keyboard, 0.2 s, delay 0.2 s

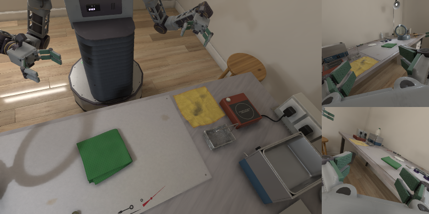R -356 592 539, 91 11 -39, -38 -9 -92, 112. L 245 536 778, -30 7 -95, -95 -14 29, 112. Camera 691, 12 82 55, 99 -15 0

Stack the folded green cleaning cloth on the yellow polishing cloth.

R> d4 r2 s4 k1 q1 j2
